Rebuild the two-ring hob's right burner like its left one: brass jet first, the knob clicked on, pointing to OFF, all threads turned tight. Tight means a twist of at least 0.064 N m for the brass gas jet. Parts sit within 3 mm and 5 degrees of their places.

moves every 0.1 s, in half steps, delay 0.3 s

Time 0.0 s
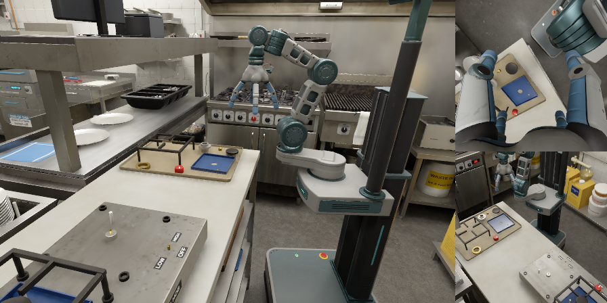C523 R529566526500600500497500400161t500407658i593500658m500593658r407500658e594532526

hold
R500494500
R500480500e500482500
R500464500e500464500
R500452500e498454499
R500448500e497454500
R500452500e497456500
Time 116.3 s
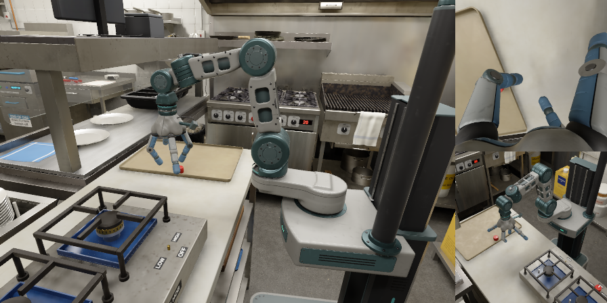C523 R453600466500600500404500471051t500465657i624500638m500536658r376500638e521515447

R504546581502530501500t500497501i502500499m500503502r499500499
R504546557502522501500
R501538533502512501500
R501522513
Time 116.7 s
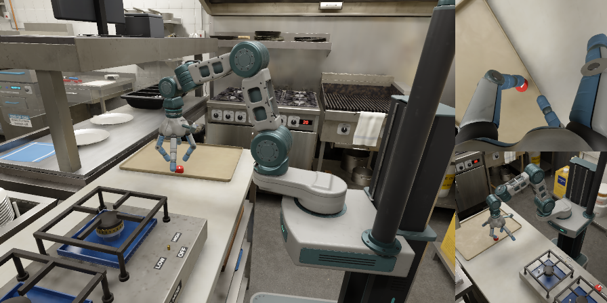C523 R455608486500600499400500495038t500471656i622500639m500528655r377500639e516517457

hold
Rm500501500
hold
hold
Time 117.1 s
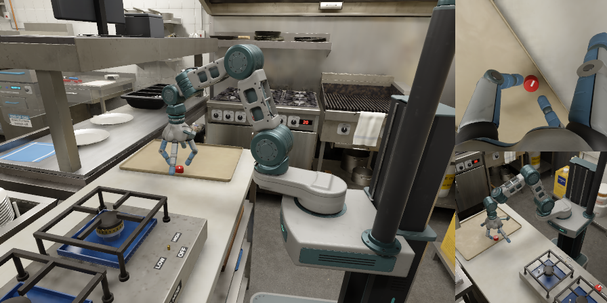C523 R455615492500600500400500503047t500467657i624500638m500533658r376500638e513519462

R498516499
R498530499
R498534499
R500526500
R500514500
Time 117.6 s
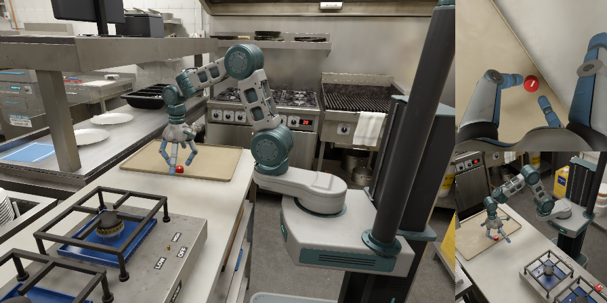C523 R455616492499600500400499503048t500467657i624500638m500533658r376500638e512519462

hold
hold
hold
Rt500512500m500487500
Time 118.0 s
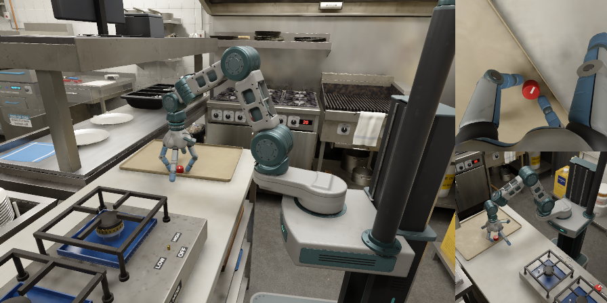C523 R455621492500600500400500503048t500467657i624500638m500533658r376500638e510520463

hold
Rt500512500m500487500
Rt500503498m500493497
Rt500512493i497500503m500479488r505500504
Rt500520487i493500506m500467478r507500506
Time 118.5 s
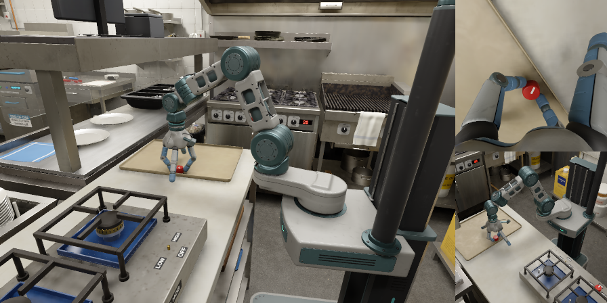C523 R455622492500600500400500503033t500474658i624500638m500526658r376500638e510520463

R501488498t500523487i493500506m500465477
R502466497t500524487i493500506m500465478r507500505
R503440485500498500500t500523488i493500505r507500505
R503420468500492500500i493500505r507500505
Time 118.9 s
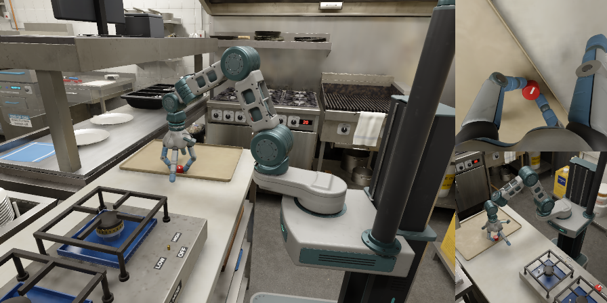C523 R455622492500600500400500503030t500476657i622500640m500524657r379500641e510520463

R505418445500488500500i493500505r507500505
R507428424500484497500i493500505r507500505
R510444409500480497500i493500505r507500504
R511458400498476499500r507500504
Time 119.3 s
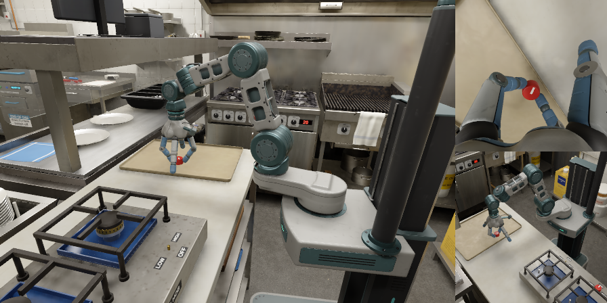C523 R455608487499600500400499500029t500476656i612500648m500524657r388500648e515517459

R513470394500476500500i498500501r507500504
R511478393500476500500i502500498r507500504
R511480390498476499500
R511482390498476499500i499500500
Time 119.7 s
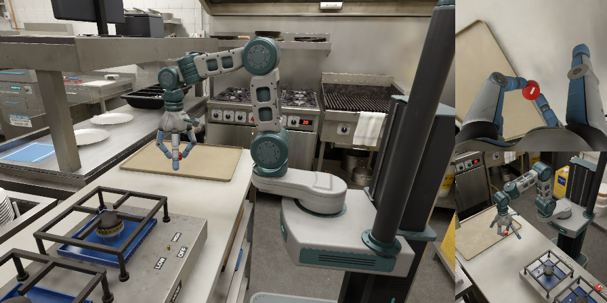C523 R457597468499600500401499485029t500476656i606500653m500524657r396500653e524514449

R513482392498476499500i495500503
R513482392498476499500i493500504
R510480392500476500500
R511482393500476500500
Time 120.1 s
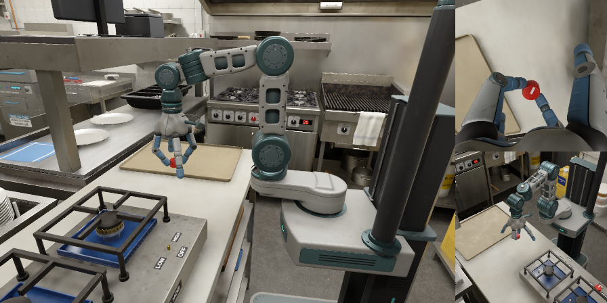C523 R460593445499600500405500468029t500476656i606500651m500524657r402500656e530513440

R510482392498476499500
R511482393498474499500i498500501m500465478
R511480393498474499500
R513480392500476500500
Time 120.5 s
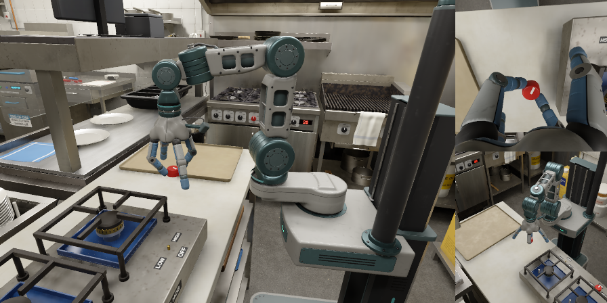C523 R462590425499600501411500454029t500476656i601500655m500524657r402500656e533513434

R510482392500476500500
R510484392498476499500
R511488393498476499500
R512496396500476500500
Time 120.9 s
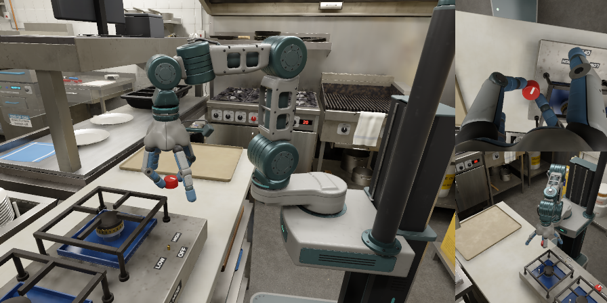C523 R465585400500600501422500437029t500476656i599500655m500524657r402500656e532513427

R512512403500478500500
R509532414499482502500
R506544439497486500500
R504546466
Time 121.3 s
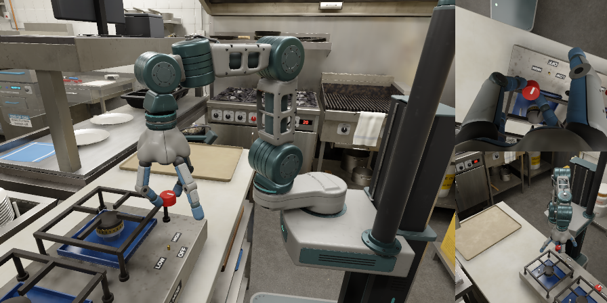C523 R467583380500600501433501426029t500476656i599500655m500524657r402500656e528513418

R501534488
R500516497500498500500
R500504500
hold
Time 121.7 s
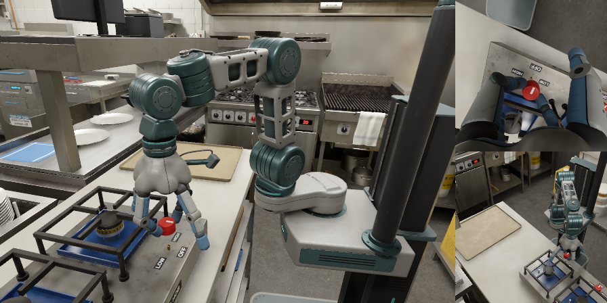C523 R469592366500600500441500419029t500476656i599500655m500524657r402500656e525514411

hold
hold
hold
hold
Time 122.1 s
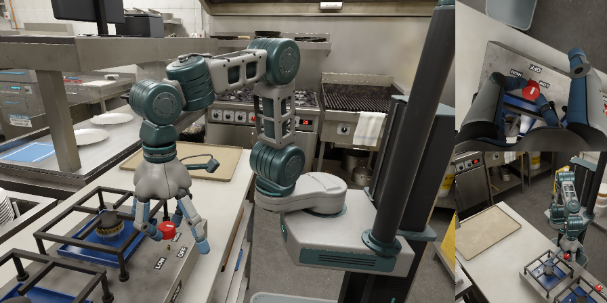C523 R469593366500600500442500419029t500476656i599500655m500524657r402500656e524514410

R500516503500504500500t500532480m500453462
R500532503500506500500t500535477m500450456
R499538502t500535476i499500500m500449455
R499534502
R500528500i499500500
R502522501i499500500
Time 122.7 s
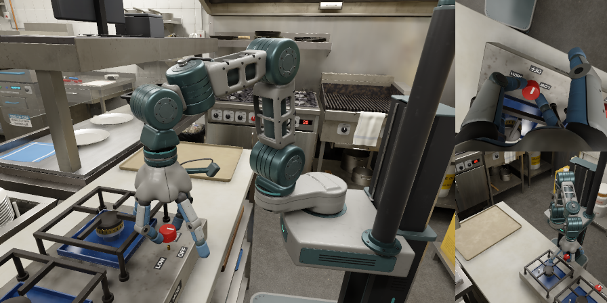C523 R469597366500600500440500420028t500477656i599500655m500523657r402500656e524515410

R500518500499500502500
R500518500
R500520500
R500524500
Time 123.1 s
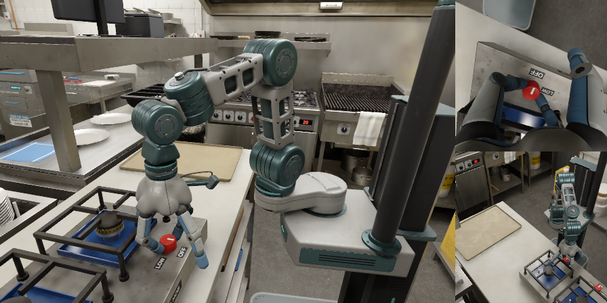C523 R469603366500600500440500420028t500477655i598500656m500524657r402500656e522515409

R500524500
hold
R498514499
R500506500
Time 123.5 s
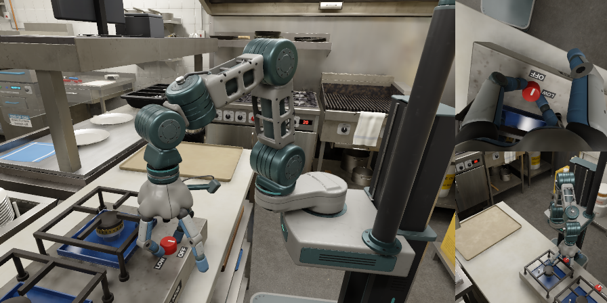C523 R469605367499600499439499420027t500477655i597500656m500523656r402500656e522515409

R499500502t500535477m500451458
R499498502
hold
R500498500
